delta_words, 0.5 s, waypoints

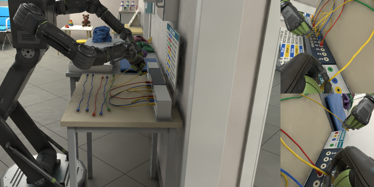R 28 506 1684, 55 83 2, -4 1 100, 0, tips 17 38 106, 19 55 108, 7 44 67, -10 42 60, -21 41 54. L 17 505 1927, 55 83 3, -5 0 100, 0, tips 18 -37 107, 19 -54 108, 7 -44 67, -10 -42 59, -21 -41 53. Base. Camera 597, 1 34 94, 100 -3 0

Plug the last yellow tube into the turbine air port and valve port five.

R down 1 near 1t500502499i500498499m500500500r500500500l500500500 L right 1 up 1 near 1 tipaway 0t500497499i501502499m500500500r500500500l500501501 B500500500
